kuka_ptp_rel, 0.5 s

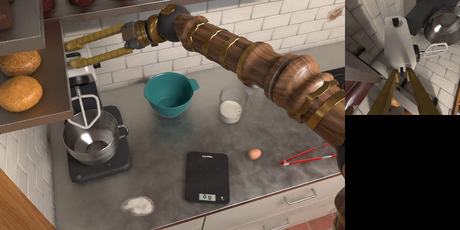R joints -18 13 90 71 49 47, 843 506 498, 33 86 -39, -77 0 -64, 27. Camera 92 438 1098, 59 -19 -79, -29 -96 1

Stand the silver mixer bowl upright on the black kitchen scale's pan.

PTP_REL {A1 0.94, A2 -0.69, A3 0.11, A4 -0.40, A5 1.27, A6 0.22}
GRIP(29.7)
